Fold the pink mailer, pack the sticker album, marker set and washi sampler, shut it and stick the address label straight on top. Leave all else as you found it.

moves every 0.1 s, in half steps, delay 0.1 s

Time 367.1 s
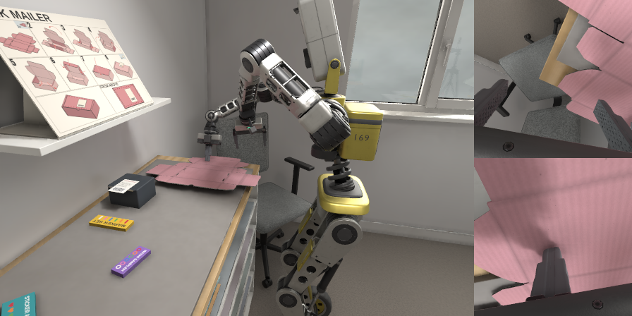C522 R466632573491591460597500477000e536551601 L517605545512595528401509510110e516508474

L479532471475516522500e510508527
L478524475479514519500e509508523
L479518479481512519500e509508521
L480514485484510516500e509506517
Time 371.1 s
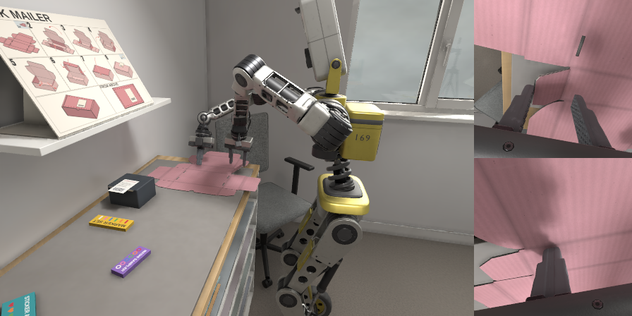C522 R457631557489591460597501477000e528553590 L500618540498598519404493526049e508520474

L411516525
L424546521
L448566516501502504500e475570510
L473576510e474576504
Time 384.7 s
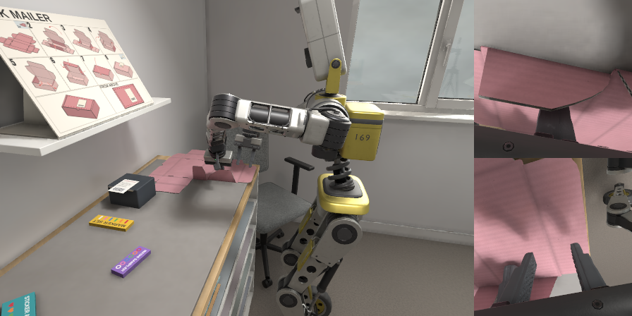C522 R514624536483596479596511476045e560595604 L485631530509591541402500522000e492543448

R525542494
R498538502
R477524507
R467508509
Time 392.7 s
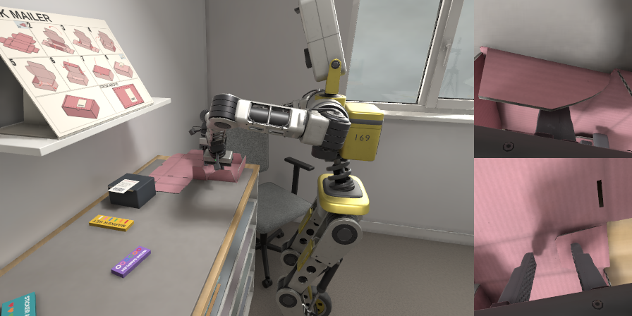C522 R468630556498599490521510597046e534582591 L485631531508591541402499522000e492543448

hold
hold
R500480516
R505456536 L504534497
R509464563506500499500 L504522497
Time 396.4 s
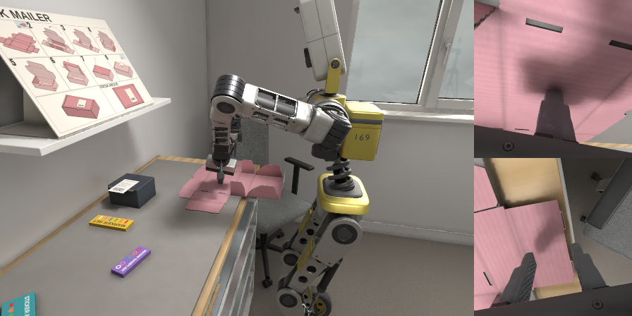C522 R497628572497599490522511597045e560575615 L485631512495590543402487517000e495530438

hold
R498516500
R498530498
R494524487
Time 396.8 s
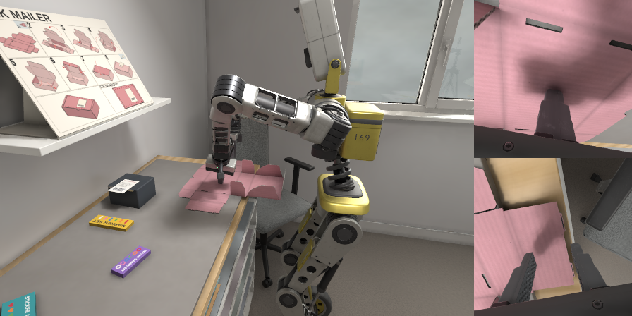C522 R497631572497599490523510597045e560576614 L485631512495590543402487517000e495530438

R493508477
R493498483
R496492484
R496484486
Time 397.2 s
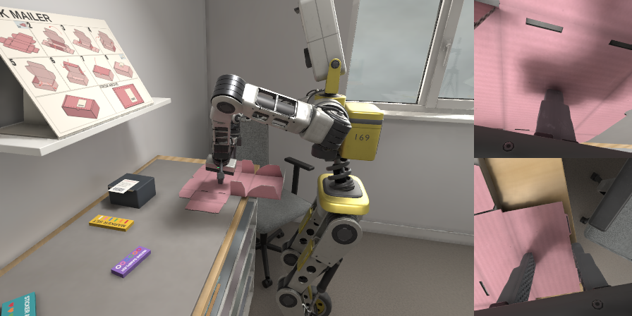C522 R496632570498600492523509597048e558577613 L485631512495590543402487517000e495530438

R496476484
R495466479
R491458469
R486458449
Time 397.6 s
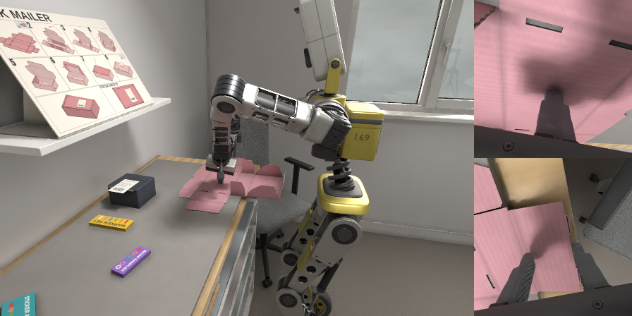C522 R496626569498600492523508597048e556575613 L485631512495590543402487517000e495530438

R484468430494498501507
R480488420
R482504430
R483520440
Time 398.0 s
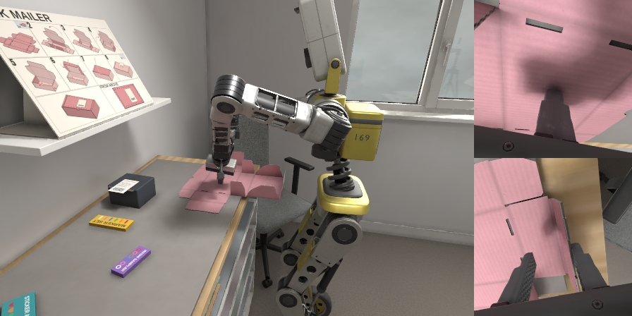C522 R493620555497600490522510597046e547576606 L485631512495590543402487517000e495530438

R486534445
R488548461
R492554475
R494538489
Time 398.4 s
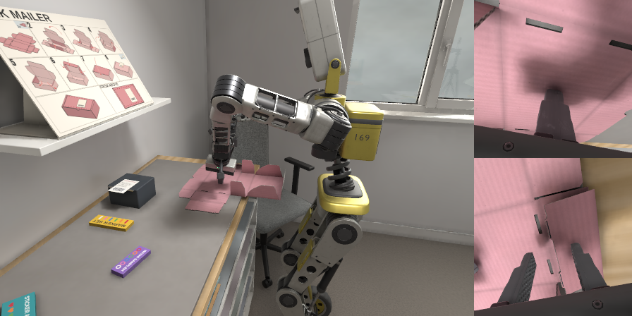C522 R491628545497599490522510597046e543581601 L485631512495590543402487517000e495530438

R497514496
R498508498
hold
R498502502
R503472518 L500526500
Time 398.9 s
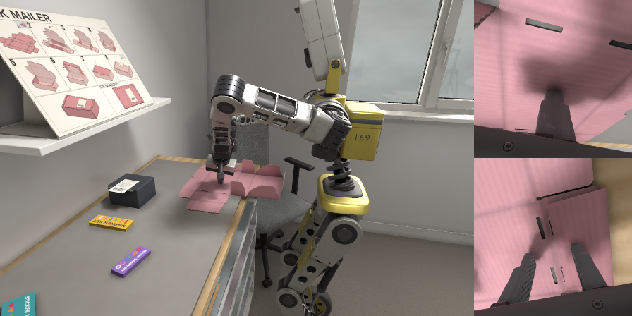C522 R490630544497600491522509597046e543581600 L485631512495590543402487517000e495530438

R501438534498506498500 L500530500
R474432530499530496500
R443446512499556492500
R422470491498572488500
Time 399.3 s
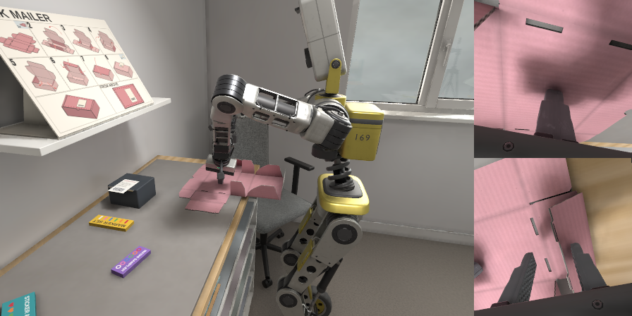C522 R487618549498599490538510592045e540575601 L485631512495590544402486517000e495530438

R413494474500580488500
R413510460504584487500
R418520451506586487500
R427534446508584489500
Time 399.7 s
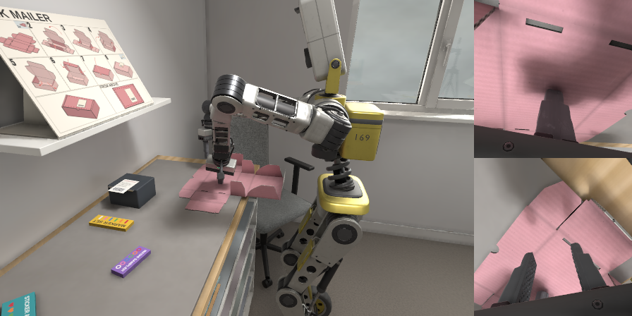C522 R470617542502600492585503553045e526573583 L485631512495590544402487517000e495530438

R436544447510584488500
R453550456512584486500
R473550468512578488500
R489546483509548493500
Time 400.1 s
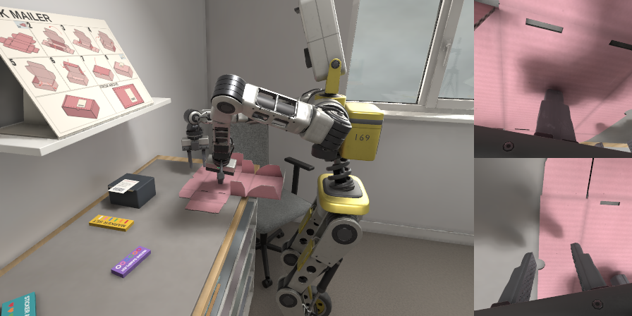C522 R458626532509600497599491492045e519572561 L485631512495590544402487517000e495530438

R501538496504516497500
R516524498
R527510494
R521502495
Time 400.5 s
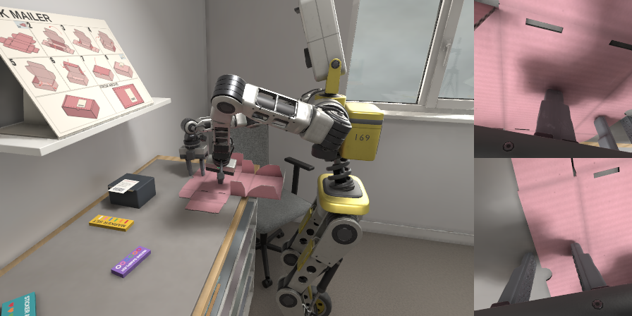C522 R460632530510600498597490477047e520576563 L485631512495590544402487517000e495530438

R516498496
R514492496
R514486496
R516484496499498494506
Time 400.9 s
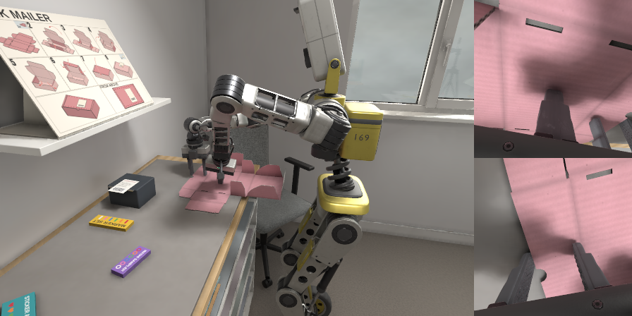C522 R461630530507600498597492477049e520575565 L485631512496590544402487517000e495530438

R518482495
R519482495
R521482495
R522484497
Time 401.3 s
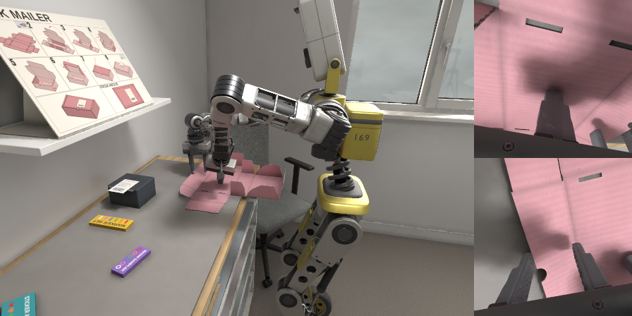C522 R462625529507600499597493477049e520574567 L485631512496590544402487517000e495530438

R526486500
R541486504
R552486509
R560490511
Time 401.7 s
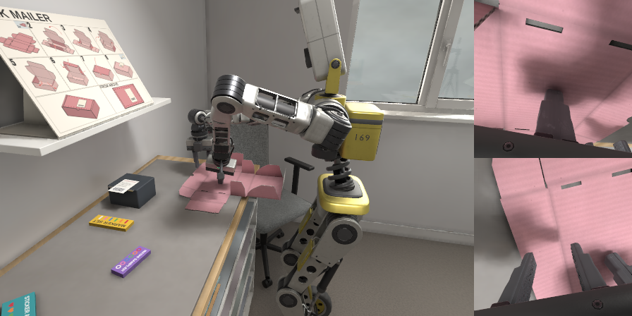C522 R469621530509600498597491478045e523575574 L485631512495590544402487517000e495530438

R568504510
R561520503
R548532495
R531534493
